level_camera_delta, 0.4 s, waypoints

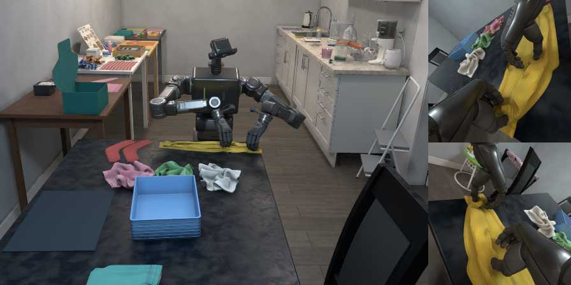R 82 850 2120, 0 100 1, 48 1 -88, 29, tips 15 25 124, 21 69 125, 4 69 125, -13 69 122, -27 72 110. L 226 849 2084, 0 100 0, 70 0 72, 27, tips 15 -26 124, 21 -68 125, 4 -68 125, -12 -69 121, -28 -71 109. Base. Camera 1632, 1 37 93, 100 -2 0

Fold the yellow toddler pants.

R500500500500500500499t501500500i500500499m500500500r500500500l500500500 L500500500500501500501t501500500i500500500m500499500r500500500l500500500 B500500500
